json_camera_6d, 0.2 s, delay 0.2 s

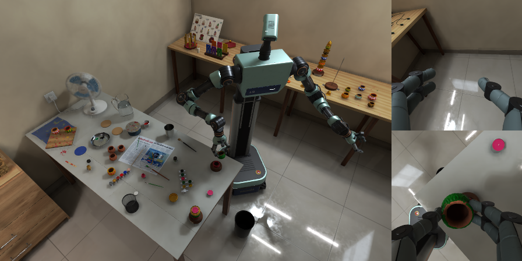R 167 150 1535, 14 83 53, -96 25 -13, 37, tips 0 -27 146, 12 26 146, -12 27 147. L 1093 102 1539, 81 52 27, -39 82 -42, 66, tips 0 43 145, 12 -41 147, -12 -41 146. Base. Camera 1377, -3 -69 -72
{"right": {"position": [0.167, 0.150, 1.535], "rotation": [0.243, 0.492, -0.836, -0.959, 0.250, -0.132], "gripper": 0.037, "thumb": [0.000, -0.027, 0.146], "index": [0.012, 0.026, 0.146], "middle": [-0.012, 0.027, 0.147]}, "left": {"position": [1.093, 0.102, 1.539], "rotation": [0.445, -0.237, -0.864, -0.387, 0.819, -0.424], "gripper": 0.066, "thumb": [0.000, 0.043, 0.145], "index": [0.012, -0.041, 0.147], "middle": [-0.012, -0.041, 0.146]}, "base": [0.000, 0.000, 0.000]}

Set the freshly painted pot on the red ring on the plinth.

{"right": {"position": [0.150, 0.148, 1.565], "rotation": [-0.016, 0.635, -0.772, -0.996, 0.055, 0.066], "gripper": 0.022, "thumb": [0.000, -0.013, 0.142], "index": [0.012, 0.015, 0.144], "middle": [-0.012, 0.015, 0.143]}, "left": {"position": [1.093, 0.102, 1.539], "rotation": [0.445, -0.236, -0.864, -0.387, 0.819, -0.423], "gripper": 0.066, "thumb": [0.000, 0.043, 0.145], "index": [0.012, -0.041, 0.147], "middle": [-0.012, -0.042, 0.147]}, "base": [0.000, 0.000, 0.000]}
